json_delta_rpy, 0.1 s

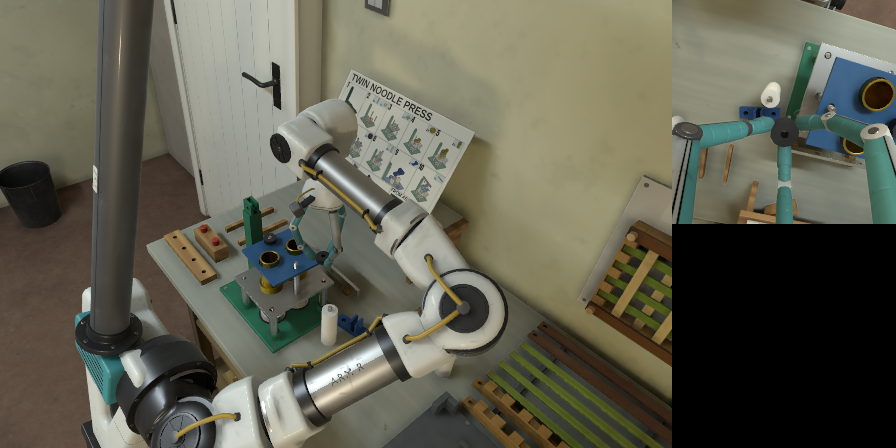R 479 2 247, 0 0 -100, 27 96 0, 24, tips 0 -18 199, 17 10 199, -15 9 199. Base. Camera 21 -544 929, 51 57 -64, 77 -64 4

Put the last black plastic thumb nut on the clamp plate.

{"arm": {"position": {"x": -2.6, "y": 5.8, "z": -1.0}, "rotation": {"roll": 0.0, "pitch": 0.0, "yaw": 2.0}, "grip": 0.05}}
